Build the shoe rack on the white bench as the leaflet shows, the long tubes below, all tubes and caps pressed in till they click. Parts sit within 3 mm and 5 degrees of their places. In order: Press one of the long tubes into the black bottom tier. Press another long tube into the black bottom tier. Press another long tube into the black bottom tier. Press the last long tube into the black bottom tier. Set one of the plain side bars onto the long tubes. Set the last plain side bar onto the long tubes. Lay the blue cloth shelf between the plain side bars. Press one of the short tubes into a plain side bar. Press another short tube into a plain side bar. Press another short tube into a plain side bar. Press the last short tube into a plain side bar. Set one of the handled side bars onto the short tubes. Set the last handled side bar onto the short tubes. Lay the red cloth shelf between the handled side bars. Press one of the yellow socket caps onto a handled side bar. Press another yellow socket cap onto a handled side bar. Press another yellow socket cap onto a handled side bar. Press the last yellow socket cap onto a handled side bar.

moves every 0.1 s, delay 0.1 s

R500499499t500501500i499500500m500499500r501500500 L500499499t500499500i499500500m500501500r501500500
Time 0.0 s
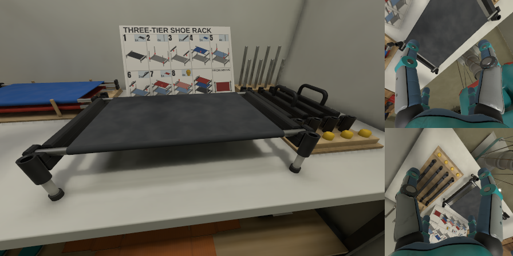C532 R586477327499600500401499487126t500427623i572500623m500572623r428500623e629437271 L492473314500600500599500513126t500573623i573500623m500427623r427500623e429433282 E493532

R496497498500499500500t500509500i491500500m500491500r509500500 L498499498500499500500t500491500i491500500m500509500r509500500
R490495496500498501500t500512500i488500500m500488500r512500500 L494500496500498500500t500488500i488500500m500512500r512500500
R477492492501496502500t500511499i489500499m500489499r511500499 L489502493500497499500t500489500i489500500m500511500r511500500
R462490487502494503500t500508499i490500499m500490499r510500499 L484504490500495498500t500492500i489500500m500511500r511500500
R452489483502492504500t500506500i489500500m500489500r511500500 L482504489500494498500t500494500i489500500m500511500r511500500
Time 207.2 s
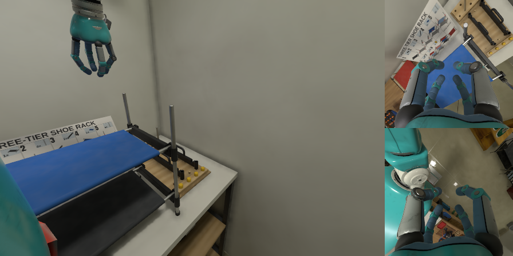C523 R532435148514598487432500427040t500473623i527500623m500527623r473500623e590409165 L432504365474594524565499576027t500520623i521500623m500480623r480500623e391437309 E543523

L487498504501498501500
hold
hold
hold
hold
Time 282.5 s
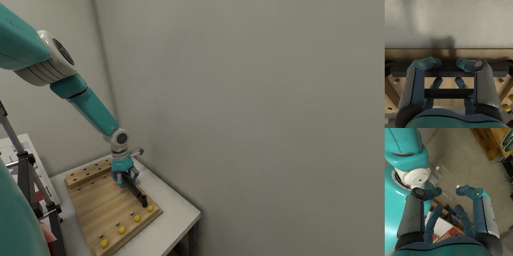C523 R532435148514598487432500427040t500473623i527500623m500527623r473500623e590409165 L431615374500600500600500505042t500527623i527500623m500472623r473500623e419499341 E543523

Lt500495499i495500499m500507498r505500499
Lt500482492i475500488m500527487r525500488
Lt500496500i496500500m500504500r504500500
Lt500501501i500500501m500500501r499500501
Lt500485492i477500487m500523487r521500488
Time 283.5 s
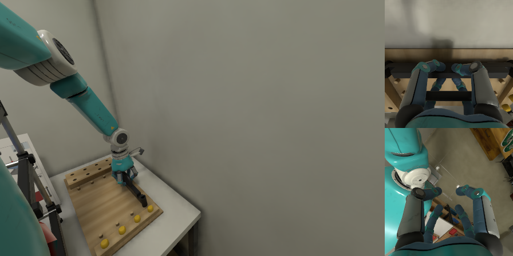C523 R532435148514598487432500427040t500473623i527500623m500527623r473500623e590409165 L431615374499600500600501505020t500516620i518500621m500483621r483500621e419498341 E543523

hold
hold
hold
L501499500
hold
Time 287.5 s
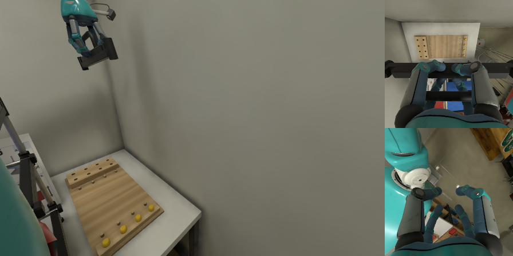C523 R532435148514598486432500427040t500473623i527500623m500527623r473500623e589409164 L427493373511599498599489504020t500516620i518500621m500483621r483500620e382454312 E543523

B470500498
B464501497
B459501498
B453501498
B448501498
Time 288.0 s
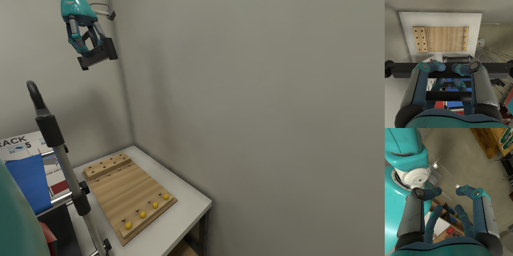C523 R532435148514598487432500427040t500473623i527500623m500527623r473500623e590409165 L427493373511599499599489504020t500516620i518500621m500483621r483500620e384454313 E543523

B443501498
B439501499
B435501500
B433500501
B430500501
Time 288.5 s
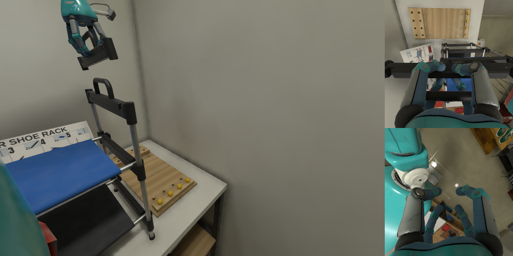C523 R532435148514598487432500427040t500473623i527500623m500527623r473500623e588409162 L427493373511599499599489504020t500516620i518500621m500483621r483500620e381454311 E543523

B429500502
B428500502
B428500502
B428500502
L500499500 B429500502
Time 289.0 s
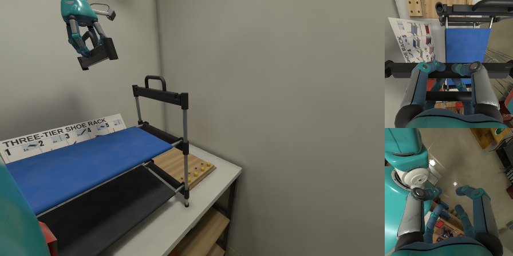C523 R532435148514598487432500427040t500473623i527500623m500527623r473500623e588409162 L427493373511599499599489504020t500516620i518500621m500483621r483500620e381454311 E543523

B432500502
B434500503
B437499503
B441499503
B444500500
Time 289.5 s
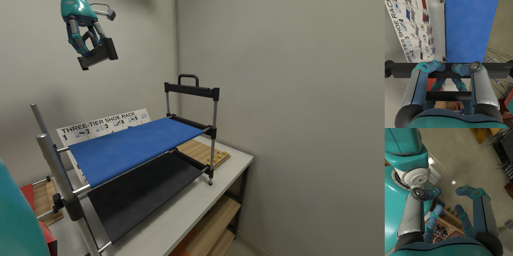C523 R532435148514598487432500427040t500473623i527500623m500527623r473500623e588409163 L427493373511599499599489504020t500516620i518500621m500483621r483500620e382454311 E543523

B450500499
B456500499
B461500499
B467500499
B473500500
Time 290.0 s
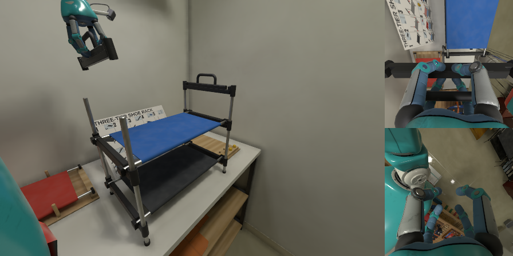C523 R532435148514598487432500427040t500473623i527500623m500527623r473500623e589409164 L427493373511599499599489504020t500516620i518500621m500483621r483500620e383454313 E543523

B480500500
B486500500
hold
hold
hold
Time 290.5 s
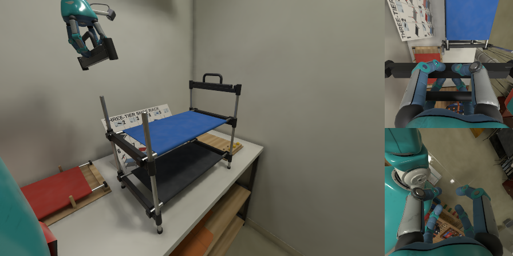C523 R532435148514598487432500427040t500473623i527500623m500527623r473500623e591409166 L427493373511599499599489504020t500516620i518500621m500483621r483500620e384454314 E543523

hold
hold
L506504492
L516510485500500501500
L527512476500501503500
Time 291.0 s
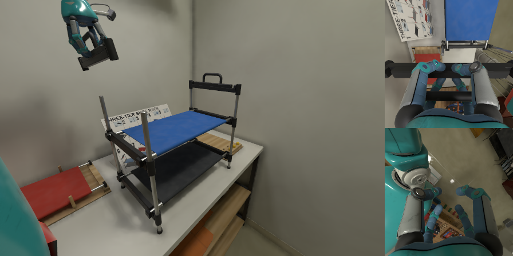C523 R532435148514598487432500427040t500473623i527500623m500527623r473500623e590409165 L429494372511599499599489504020t500516620i518500621m500483621r483500620e384454314 E543523

L534511468500501504500
L536511462500500505500
L533512463501500505500
L524514473501501504500
L515516484501501503500
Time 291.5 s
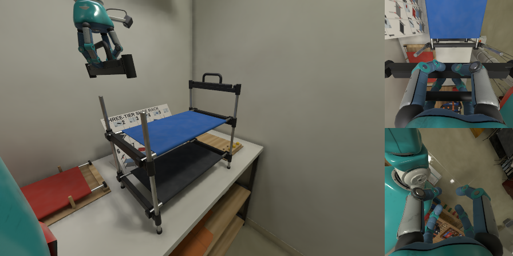C523 R532435148514598487432500427040t500473623i527500623m500527623r473500623e590409165 L447502354502600500600498503020t500516620i518500621m500483621r483500620e385453315 E543523

L507515493
L502512497
L499506499
L499502500
hold
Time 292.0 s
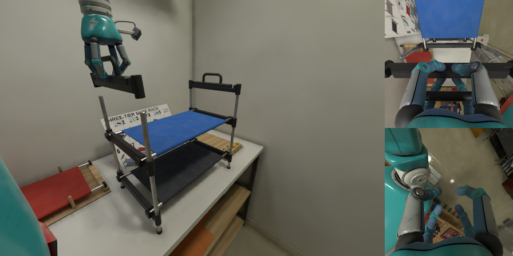C523 R532435148514598487432500427040t500473623i527500623m500527623r473500623e590409165 L449509351500600501600500503020t500516620i518500621m500483621r483500620e386453316 E543523

L500499500
hold
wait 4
L499499499
hold
hold
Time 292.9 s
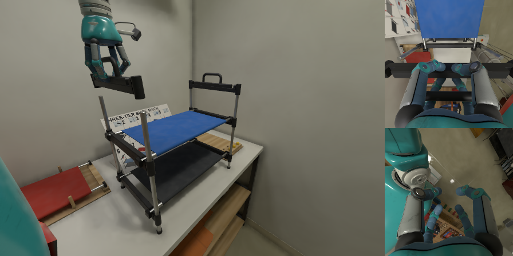C523 R532435148514598487432500427040t500473623i527500623m500527623r473500623e590409165 L449509351500600501600500503020t500516620i518500621m500483621r483500620e386453316 E543523

hold
L501504500499500503500
L503509500498500504500
L503510500499500503500
L501509500
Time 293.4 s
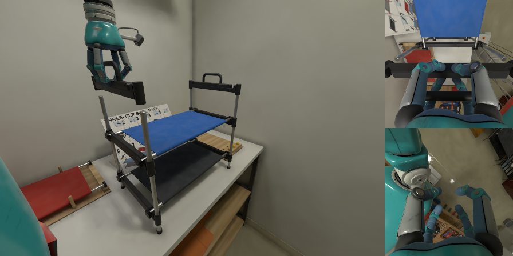C523 R532435148514598487432500427040t500473623i527500623m500527623r473500623e590409165 L450512351496600499600504503020t500516620i518500621m500483621r483500620e388453318 E543523

L500509500
L500508499
L500507499
L500505500
hold
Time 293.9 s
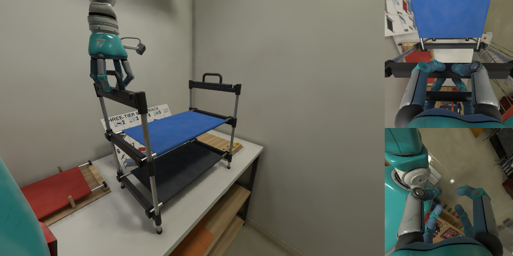C523 R532435148514598487432500427040t500473623i527500623m500527623r473500623e590409165 L450517351495600499600505503020t500516620i518500621m500483621r483500620e388453319 E543523

hold
hold
L500501499
L500504499
L500505499
L500505499
